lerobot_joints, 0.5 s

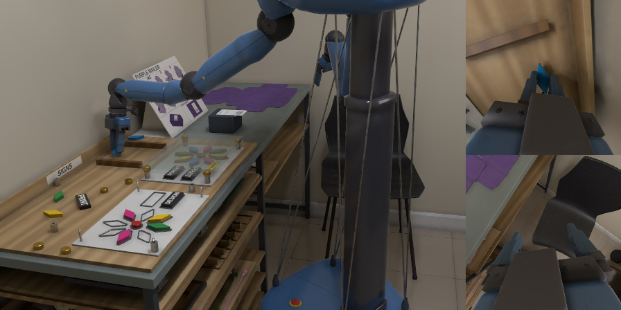R joints 35 7 128 1 -105 -20, 442 -469 971, 41 -28 -87, -29 -94 17, 94. L joints 24 49 43 -10 -88 70, 643 503 865, -1 18 -98, 100 6 0, 27. Torso joints 658. Base. Camera -1111 1428 1533, 71 -61 -35, -66 -75 -5
{"right_j1.pos": 35.3, "right_j2.pos": 6.8, "right_j3.pos": 128.3, "right_j4.pos": 0.5, "right_j5.pos": -105.3, "right_j6.pos": -20.2, "right_grip.pos": 100, "left_j1.pos": 23.7, "left_j2.pos": 49.2, "left_j3.pos": 42.6, "left_j4.pos": -9.6, "left_j5.pos": -88.5, "left_j6.pos": 69.8, "left_grip.pos": 29, "t1.pos": 657.5, "forward.pos": 0.0, "left.pos": 0.0, "turn_left.pos": 0.0}

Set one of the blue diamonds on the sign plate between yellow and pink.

{"right_j1.pos": 35.2, "right_j2.pos": 6.8, "right_j3.pos": 128.4, "right_j4.pos": 0.5, "right_j5.pos": -105.3, "right_j6.pos": -20.2, "right_grip.pos": 100, "left_j1.pos": 30.1, "left_j2.pos": 38.0, "left_j3.pos": 73.0, "left_j4.pos": -9.5, "left_j5.pos": -106.4, "left_j6.pos": 61.0, "left_grip.pos": 22, "t1.pos": 657.5, "forward.pos": 0.1, "left.pos": 0.0, "turn_left.pos": 0.0}
